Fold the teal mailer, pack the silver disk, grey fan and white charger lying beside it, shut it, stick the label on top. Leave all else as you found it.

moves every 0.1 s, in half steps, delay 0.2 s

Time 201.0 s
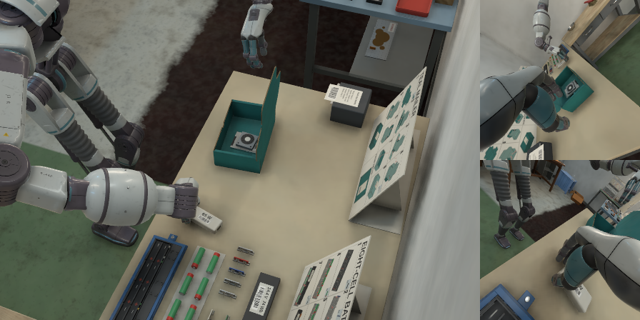C552 R447876494500600500505500600034t521527653i530579655m506584655e353771450 L502835615520595477537514592056t521481654i529404655m506404655e450811744

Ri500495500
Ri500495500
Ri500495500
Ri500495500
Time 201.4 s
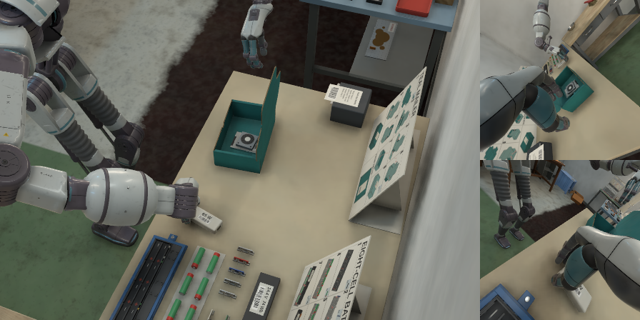C552 R447876494500600500505500600032t521526653i530573655m506584655e353771450 L502835615520595477537514592056t521481654i529404655m506404655e450811744

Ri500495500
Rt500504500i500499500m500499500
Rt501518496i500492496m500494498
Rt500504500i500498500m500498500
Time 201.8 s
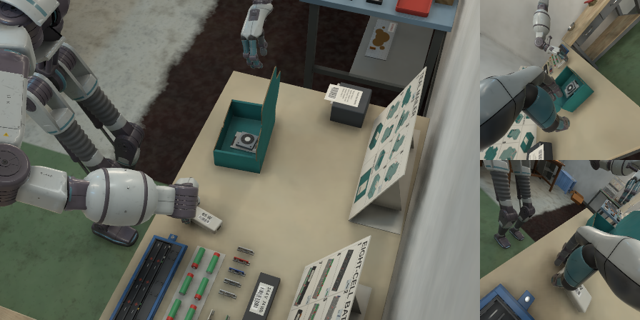C552 R447876494500600500505500600029t521526654i530567655m506584655e353771450 L502835615520595477537514592056t521481654i529404655m506404655e450811744

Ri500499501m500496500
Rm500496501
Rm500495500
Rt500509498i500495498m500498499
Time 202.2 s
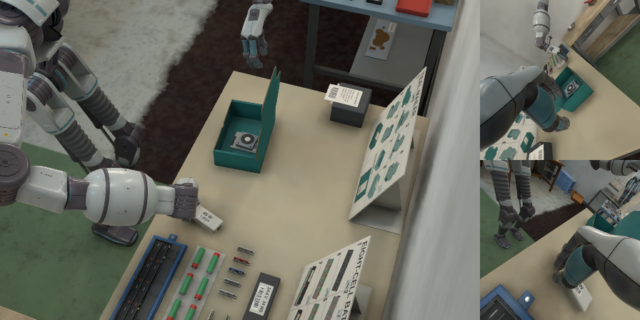C552 R447876494500600500505500600020t521532653i530565655m506580655e353771450 L502835615520595477537514592056t521481654i529404655m506404655e450811744

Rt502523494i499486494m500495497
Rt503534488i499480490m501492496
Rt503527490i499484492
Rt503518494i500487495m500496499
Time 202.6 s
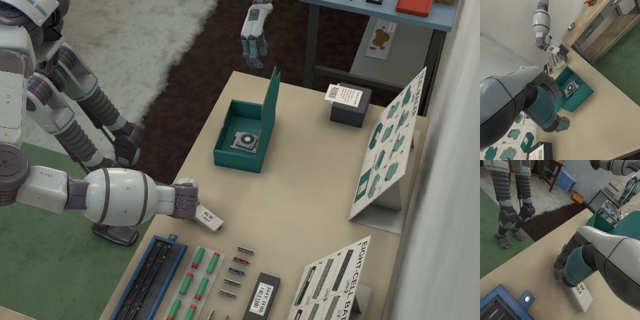C552 R447876494500600500505500600002t522544651i529558652m506575653e353771450 L502835615520595477537514592056t521481654i529404655m506404655e450811744

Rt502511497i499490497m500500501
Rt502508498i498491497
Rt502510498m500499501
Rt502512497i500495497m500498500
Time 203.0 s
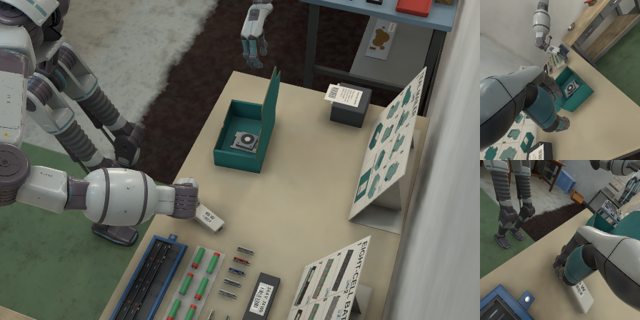C552 R447876494500600500505500600000t521546651i530558653m506571652e353771450 L502835615520595477537514592056t521481654i529404655m506404655e450811744

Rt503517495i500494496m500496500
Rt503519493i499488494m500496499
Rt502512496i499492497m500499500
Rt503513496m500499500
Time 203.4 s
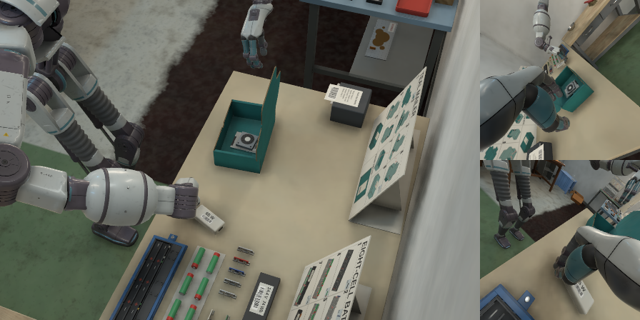C552 R447876494500600500505500600000t520545652i530556653m506568652e353771450 L502835615520595477537514592056t521481654i529404655m506404655e450811744

hold
R496478501t503508498i499500500m500504501
R491448502t502490501i501522505m500512502
R498448500500506500500t501474502i501537503m499529502
R505474495500514500500t501472501i500538500m500523501
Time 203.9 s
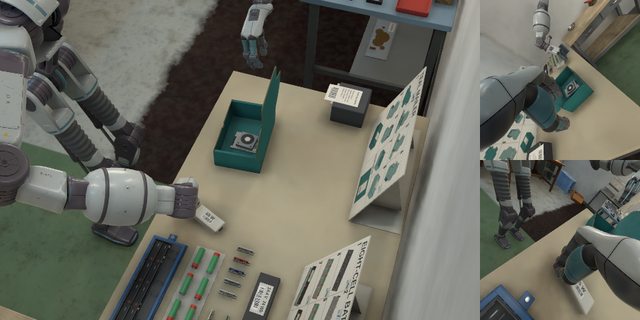C552 R447875494500600500505500600000t520545652i530557653m506568653e352770450 L502835615520595477537514592056t521481654i529404655m506404655e450811744

R512494490500520500500m500518500
R515498489500520500500
R515496489500520500500t500497500
R514494491500520500500e494492499
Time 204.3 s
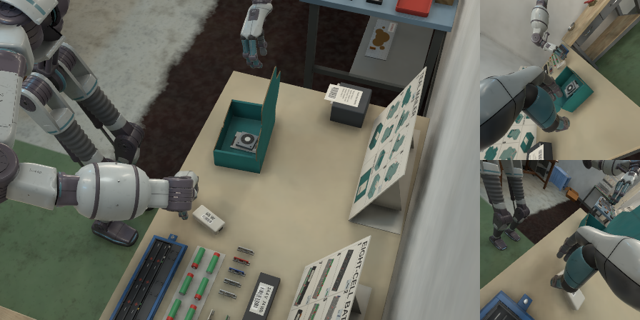C552 R448867493500600500514500599056t522519653i530596655m506596655e347768449 L502835615520595477537514592056t521481654i529404655m506404655e450811744

R514494491500520500500e494490499
R514496491500520500500
R514496491500520500500
R514494491500520498500
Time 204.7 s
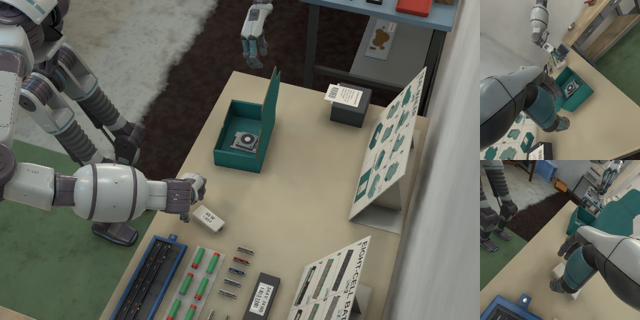C552 R451866491500600500529500596063t521516653i530599655m506600655e346767449 L502835615520595477537514592056t521481654i529404655m506404655e450811744

R514494491500520498500
R512496490500520500500
R514496491500520500500
R514494491500520498500
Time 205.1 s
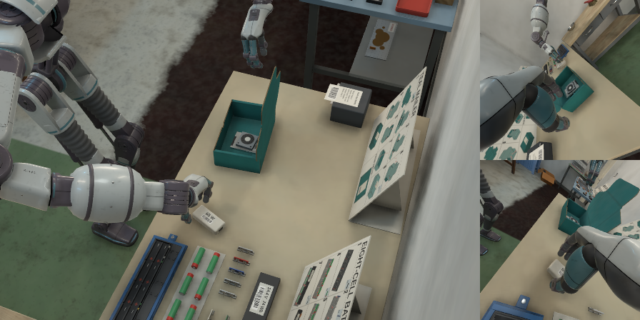C552 R454865489500600500543500590063t521516653i530599655m506600655e345767449 L502835615520595477537514592056t521481654i529404655m506404655e450811744

R514494491500520498500
R512496490500520500500
R512496492500520500500
R514494493498520500500e496488499
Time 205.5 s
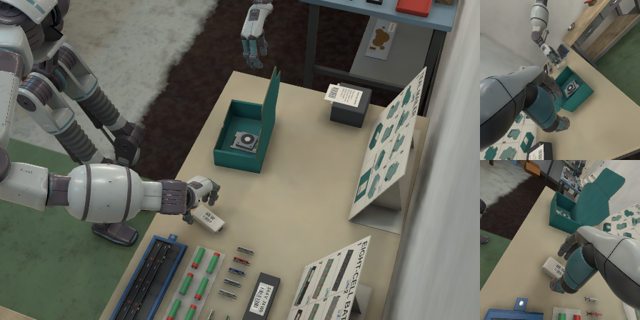C552 R457864487500600500556500583063t521516653i530599655m506600655e343766449 L502835615520595477537514592056t521481654i529404655m506404655e450811744

R509496496498514500500
R504498499500506498500
hold
hold
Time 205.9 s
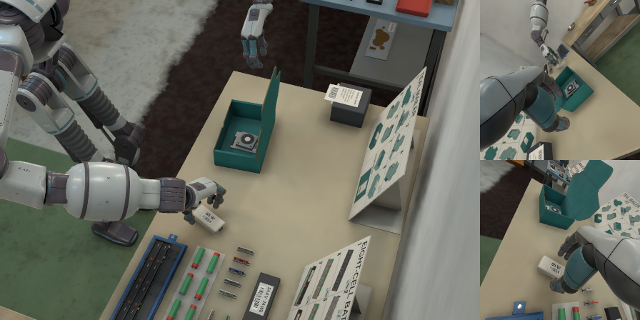C552 R460863485500600500567501574063t521516653i530599655m506600655e343765449 L502835615520595477537514592056t521481654i529404655m506404655e450811744

R510536508
R521570517500502500500
R517570514
R507544504
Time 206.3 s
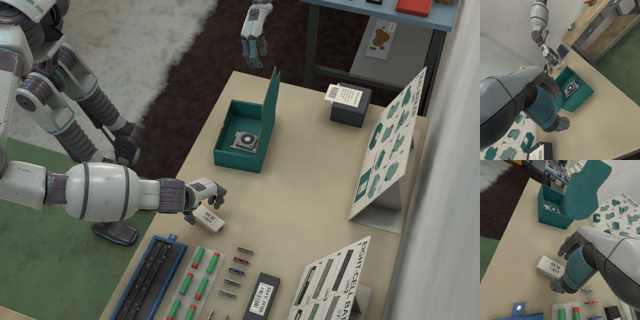C552 R460866485500600500567500574063t521516653i530599655m506600654e344766449 L502835615521595477537514592056t521481654i529404655m506404655e450811744

R498520500e508500502
Re504496501
hold
hold
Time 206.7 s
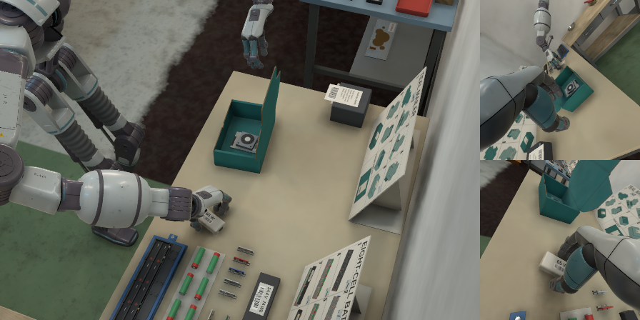C552 R462877487500600500568500573063t521516653i530599655m506600654e349770449 L503835615520595477537514592056t521481654i529404655m506404655e450811744

Rt500503500i500498500m500498500
Rt500506500i500495500m500495500
Rt500506500
Rt500505500i500495500m500495500
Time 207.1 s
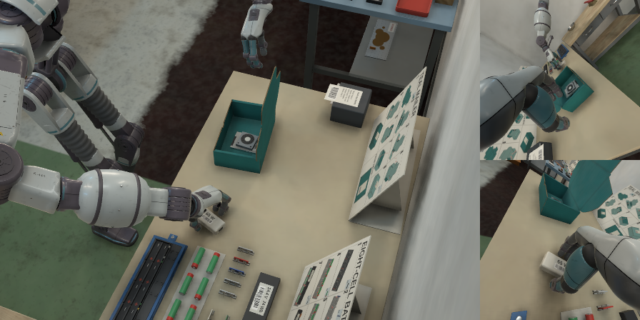C552 R462877487500600500568500573062t522517653i530599655m506599655e349769449 L502835615520595477537514592056t521481654i529404655m506404655e450811744

Rt500504500i500495500m500495500
Rt500503500i500495500m500495500
Rt500503500i500495500m500495500
Rt500504500i500495500m500495500
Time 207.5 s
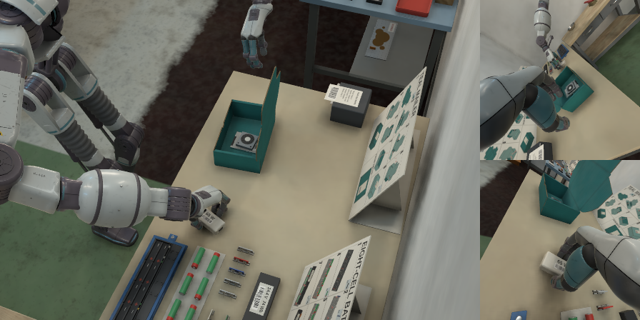C552 R462877487500600500568500573049t522523653i530592655m506593654e349769449 L502835615520595477537514592056t521481654i529404655m506404655e450811744

Rt500504500i500495500m500501500
Rt500506499i500496499m500498499
Rt501520496i500488497m500493498
Rt503533490i500480494m500489496
Rt503536488i500477493m500488496
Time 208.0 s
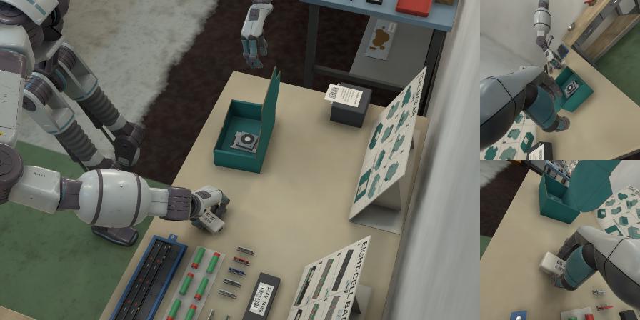C552 R462877487500600500568500573041t522526653i530587655m506589654e349769449 L502835615520595477537514592056t521481654i529404655m506404655e450811744

Rt503537488i499476493m500487496
Rt503536489i499475493
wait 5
R500498500
R500492500
R500484500
R500480500
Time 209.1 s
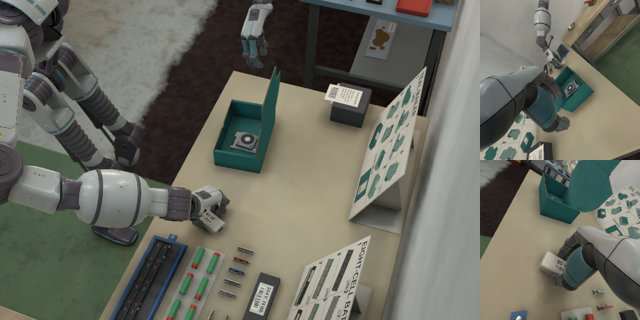C552 R462877487500600500568500573039t522528653i529587655m506587654e349769449 L502835615520595477537514592056t521481654i529404655m506404655e450811744

R500478500
R500472500
R500466500
R500464500
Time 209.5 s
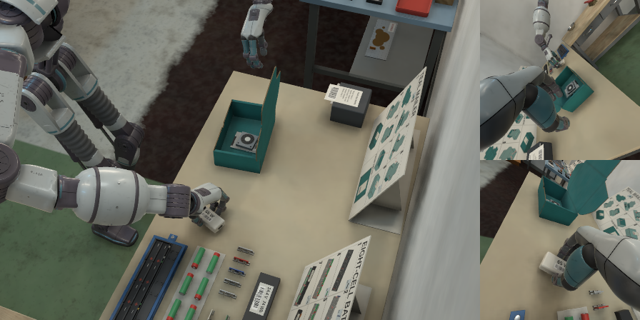C552 R462872487500600500568500573039t522528653i529587655m506587654e348768449 L502835615520595477537514592056t521481654i529404655m506404655e450811744

R500466500
R500478500
hold
hold
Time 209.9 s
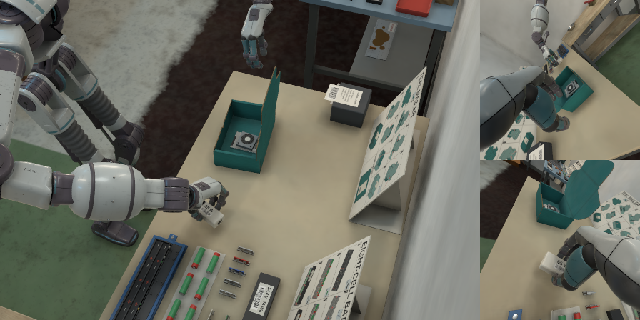C552 R462865487500600500568500573039t522528653i529587655m506587654e345766449 L502835615520595477537514592056t521481654i529404655m506404655e450811744

hold
R514468530500492500500e522484501
R526440559500484500500
R535428577498480500500
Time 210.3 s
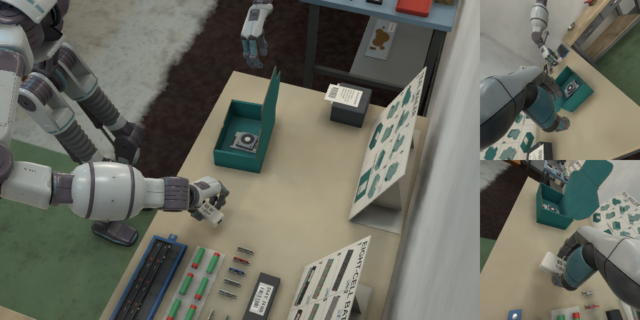C552 R462865487500600500568500574039t522528653i529587655m506587654e345766449 L502835615520595477537514592056t521481654i529404655m506404655e450811744

R534438581500478502500
R535450585500478502500e561482509
R535462587500480500500e567482512
R533474593500480500500e570488515
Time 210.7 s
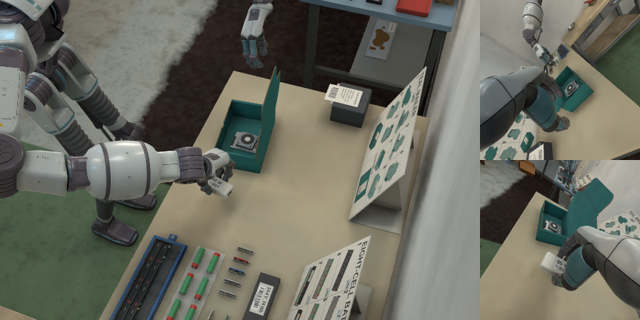C552 R470851504500600500555500583038t522528653i529587655m506587654e354762449 L502835615520595477536514592056t521481654i529404655m506404655e450811744

R533486597502480500500e576496518
R532494599502480500500e581498523
R533498597500482500500e582500528
R532498599500486500500e580500529
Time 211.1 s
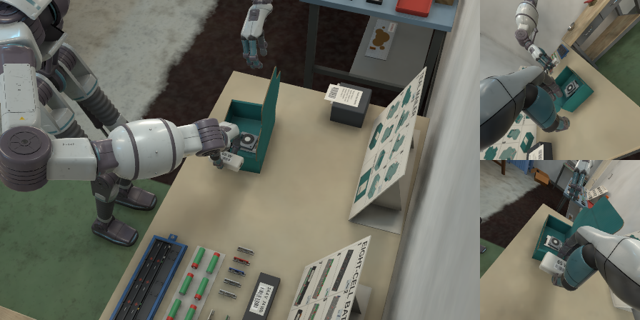C552 R477847524500600500542500591038t522528653i529587655m506587654e369759453 L502835615520595477537514592056t521481654i529404655m506404655e450811744

R532500599500490498500e575500530
R533504597e575498534
R533512595e574498538
R529538584502500500500e569512539
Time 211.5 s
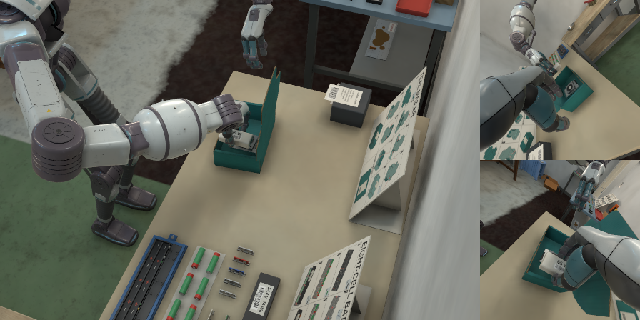C552 R484847545500600499534501594039t522528653i529587655m506587654e387759459 L502835615520595477537514592056t521481654i529404655m506404655e450811744

R525564567e562530538
R520584539e545544530
R511594517500500498500e528550520
R503566503
